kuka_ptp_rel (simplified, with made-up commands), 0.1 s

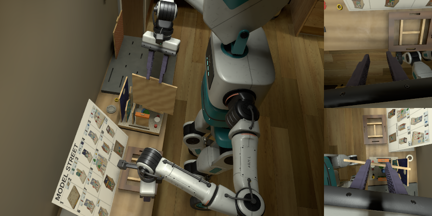R joints 119 18 -81 103 115 -82 18, 355 59 346, 10 31 -94, 95 -31 0, 39. L joints 102 88 -95 113 93 -96 25, 360 440 158, 0 0 -100, 0 -100 0, 45. Torso joints 357. Base. Camera 360 806 1207, -3 -57 -82, -100 -3 6

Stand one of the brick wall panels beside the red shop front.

R: PTP_REL {A1 -1.92, A2 -2.18, A3 -0.51, A4 -2.73, A5 -1.28, A6 0.67, A7 -3.28}
R: GRIP(29.5)
L: PTP_REL {A1 0.04, A2 -0.06, A3 0.03, A4 0.08, A5 0.01, A6 -0.07, A7 0.14}
